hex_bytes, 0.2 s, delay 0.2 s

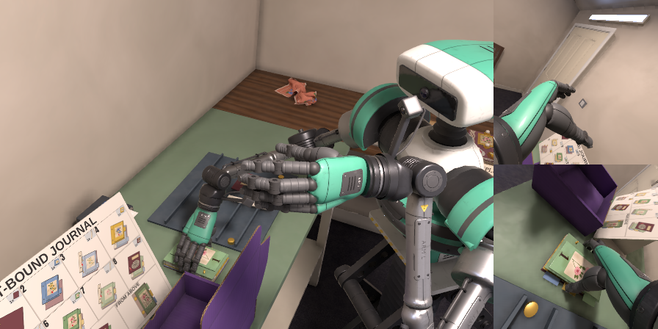R -60 956 970, 1 98 18, -38 17 -91, 96, tips 15 21 127, 22 132 105, 5 131 108, -13 131 104, -30 124 84. L 51 370 564, -89 11 44, 45 22 86, 96, tips 15 12 123, 21 -106 124, 4 -106 125, -13 -107 122, -28 -104 102. Base. Camera 979, 3 56 83, 100 -6 0

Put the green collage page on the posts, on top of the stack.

7F68047FC8008008000007FB7D98008008008008007F27FF800800800800800800800800800800800800000800800800800800800800800800800800800800800800800800800
